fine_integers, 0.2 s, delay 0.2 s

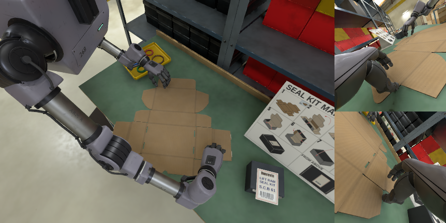R 545 -145 26, 26 32 -91, -8 95 31, 50, tips 14 15 125, 23 79 126, 5 79 125, -14 80 122, -35 80 109. L 214 193 28, 36 -25 -90, -88 23 -41, 50, tips 15 -14 124, 23 -79 125, 5 -79 125, -14 -80 122, -35 -80 110. Base. Camera 475 -432 841, -19 49 -85, 96 26 -6
54500,-14508,2559,-481,28279,4687,4964,1381,1468,12470,2340,7918,12558,500,7948,12531,-1370,7968,12176,-3498,8001,10935,21390,19331,2811,-17545,23498,-6355,5010,1508,-1401,12439,2342,-7929,12523,500,-7895,12534,-1374,-8006,12172,-3496,-7992,10961,0,0,0

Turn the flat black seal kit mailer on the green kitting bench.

50022,-18831,2460,-482,28289,4714,5011,1572,1405,12422,2349,7912,12571,500,7965,12535,-1413,7947,12175,-3503,8000,10933,29185,23024,2801,-17235,23867,-5964,5028,1518,-1403,12439,2355,-7980,12577,500,-7889,12538,-1417,-7984,12171,-3489,-8036,10958,7,7,-3
